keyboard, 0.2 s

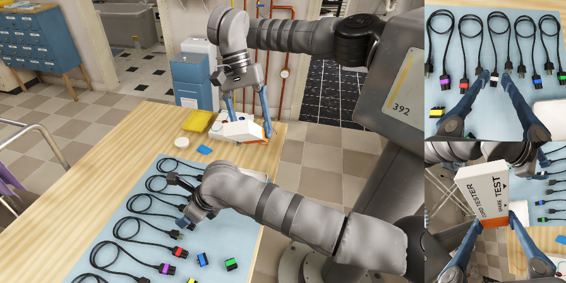R 79 392 485, 21 90 -38, -89 34 29, 59. L -112 613 396, -43 86 26, 52 0 86, 31. Camera 662, -4 65 76, 100 6 0

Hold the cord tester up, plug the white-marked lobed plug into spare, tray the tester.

R> x14 L> a7 f13 w3 q1
